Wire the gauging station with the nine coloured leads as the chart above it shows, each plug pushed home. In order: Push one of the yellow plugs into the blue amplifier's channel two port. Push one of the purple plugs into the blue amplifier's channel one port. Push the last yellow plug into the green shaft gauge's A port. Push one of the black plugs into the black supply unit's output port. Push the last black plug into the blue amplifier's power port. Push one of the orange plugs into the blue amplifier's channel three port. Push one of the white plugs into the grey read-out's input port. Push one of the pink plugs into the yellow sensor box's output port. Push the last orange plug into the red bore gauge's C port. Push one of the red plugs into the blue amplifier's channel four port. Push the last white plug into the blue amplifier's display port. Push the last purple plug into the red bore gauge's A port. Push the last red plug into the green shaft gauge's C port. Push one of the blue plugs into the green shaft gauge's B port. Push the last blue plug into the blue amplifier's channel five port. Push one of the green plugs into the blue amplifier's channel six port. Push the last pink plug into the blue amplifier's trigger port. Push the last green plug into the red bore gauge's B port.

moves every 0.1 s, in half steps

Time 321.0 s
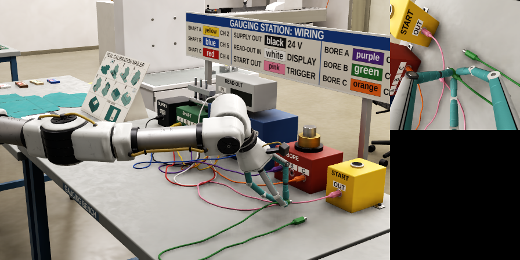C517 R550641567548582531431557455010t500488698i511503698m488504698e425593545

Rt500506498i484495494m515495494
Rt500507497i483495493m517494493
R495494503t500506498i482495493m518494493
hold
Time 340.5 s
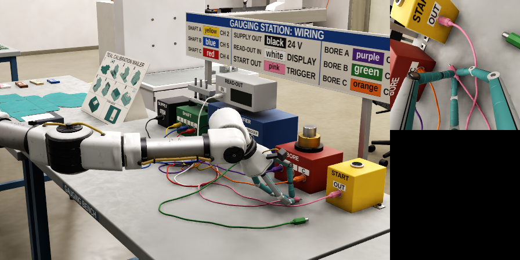C517 R558649587558574533435567464007t500493697i510504699m490504699e426599547

Rt500495501i497500498m504500498
Rt500484502i509507500m491507500
R497494501t500480502i514510501m486510501
R497492501t500484501i515510501m485510501
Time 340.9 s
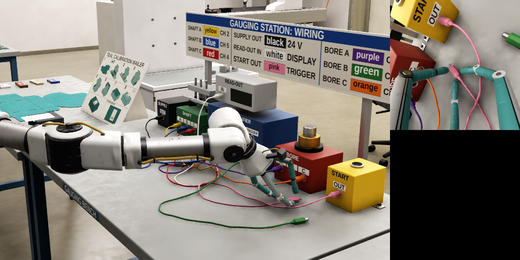C517 R558648587558574532435567464034t500475699i520511699m480511699e426599547

R497488501t500494501i508505501m492506501
R497482501496500505500t500499500i505504500m495504500
R497474501493500508500
R486460497491500514500i501501500m499502500
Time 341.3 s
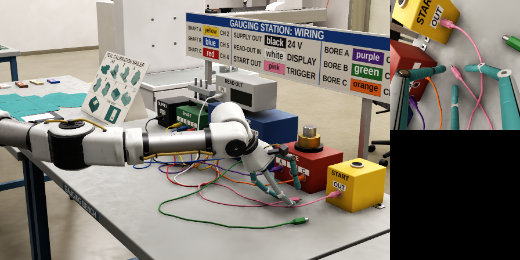C517 R558646587556577531433564462047t500472699i526515699m474515699e427598549

R475456492491500514500i499499500m501499500
R468456487493500515500m502499500
R472464489494500511500
R481476494m501499500
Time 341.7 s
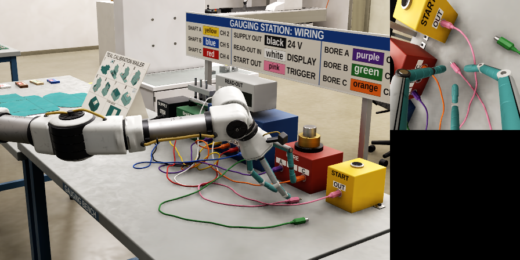C517 R554640585551582528429558460044t500472699i525514699m475515699e428593550

Ri499500500
hold
hold
hold
R506512508499510502500t500505500i496498500m504498500
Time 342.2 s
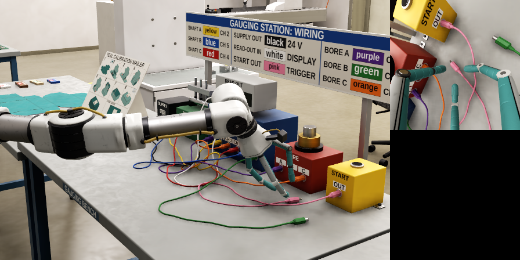C517 R553640585550582527428557460043t500472699i524514699m476514699e428592551

R516528514499520502500
R525542521499528502500i497498500m504498500e518506540
R525544519500528500500t500504500i497498500m504498500
R516536514500522500500t500504500i497498500m504498500
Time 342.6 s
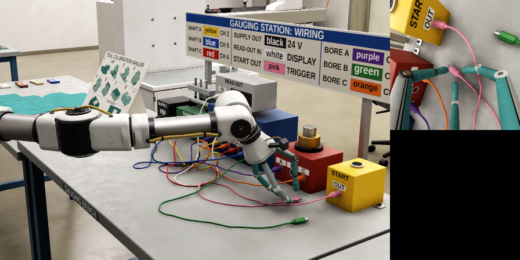C517 R557646587552583521423556469033t500477699i520512699m480511699e430592555

R508528507t500504500i497498500m504498500
R501522504t500504500i497498500m504498500
R497514503t500504500i497498500m503498500
Rt500504500i497500501m503499501
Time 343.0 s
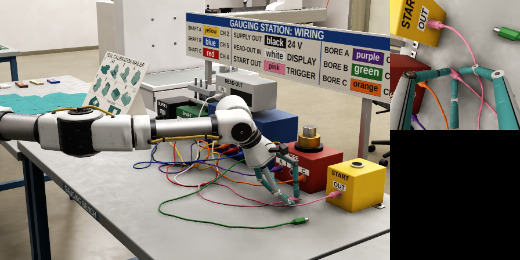C517 R558649587553583518422556473020t500484699i516506698m486506698e431593556

R497510501t500504500i497501501m503500501
Rt500499500i497501501m503500501
Rt500499500i496501501m500502501
Ri496500501
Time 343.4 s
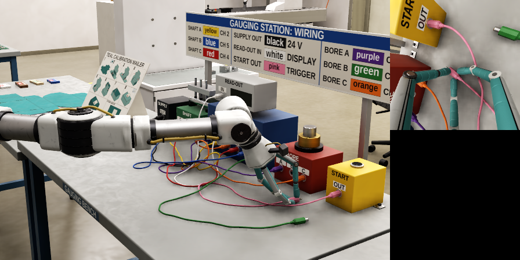C517 R558649587553583518422556473016t500483699i513504699m488504699e431593556

R497506501t500501499i499502500m502502500
R497498501t500507498i493499498m509498498
R497488501t500511497i489497496m513496496
R497470501t500511497i488496496m514495496
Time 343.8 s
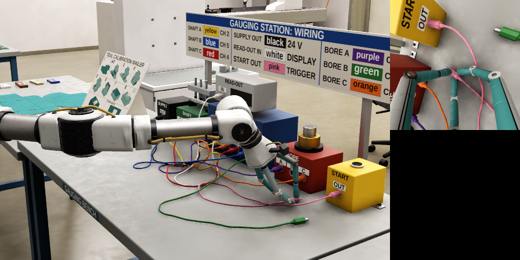C517 R559649587553583518422556473013t500485699i511504699m489504699e431593557

R496454501t500511497i487494495m514494495
R495444503t500508497i484493494m516493494
R493444502t500508497i483493493m517492493
R493460502
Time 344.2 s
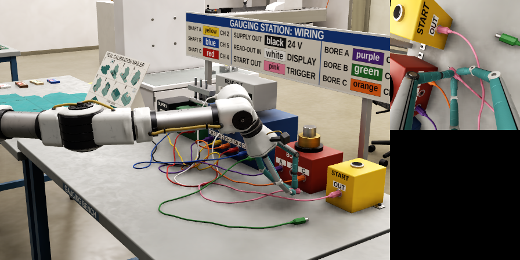C517 R559641587553583518422556473008t500492696i511504698m489504699e432590557

hold
Rm518492493
hold
hold
R485480508501500496500
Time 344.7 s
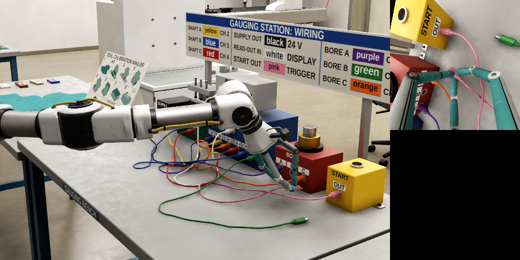C517 R559640587553583518422556473008t500492696i511504698m490503699e432589558

R472464516502498494500
R451448532503494492500
R436442548503490492500
R425446566504490493500
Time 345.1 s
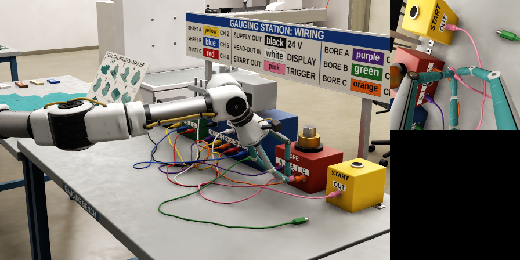C517 R553634591555581520424559472008t500492696i511504698m490503699e427587550

R419454578505488491500
R414462587505490491500
R415468592505488491500
R415474596505488491500
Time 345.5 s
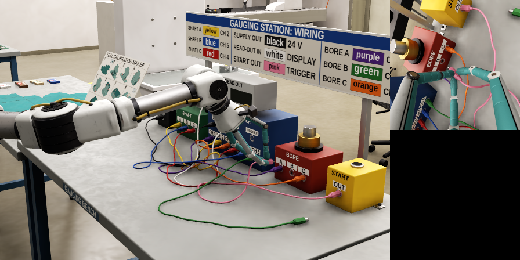C517 R541627604558577525429564469008t500492696i511504698m490503699e422586541

R418478599504488493500
R422486603504490493500e489496488
R427492606504490493500e495492496
R432498608505488491500
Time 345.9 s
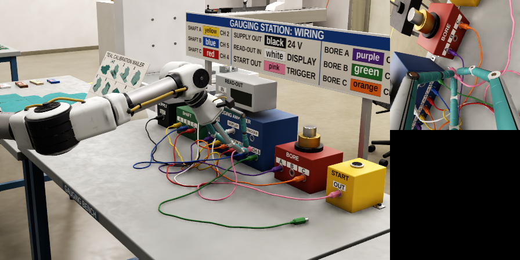C517 R528625621560574531434568467008t500492696i511504698m490503699e420585539

R443504609505488491500
R465508606505488491500
R491508598504488493500
R513504576504490493500
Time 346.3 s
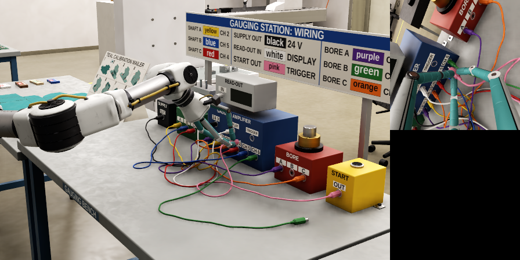C517 R522626638562570536440572465008t500492696i511504698m490503699e422585542

R523502552504492493500
R522500528
R514498515
R506496508
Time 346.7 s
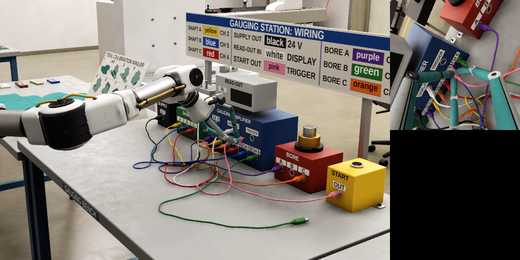C517 R526626645562567540443574464007t500492696i511504698m490503699e425585546

hold
hold
hold
R503496505497500503500
